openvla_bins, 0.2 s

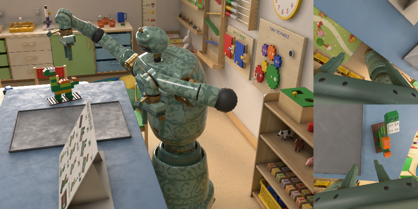R -475 -257 1957, 2 90 43, -50 -36 79, 45. L -16 93 1507, 0 90 43, -58 -35 74, 110. Base. Camera 893, 0 -90 -43

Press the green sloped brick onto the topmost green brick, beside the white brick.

done
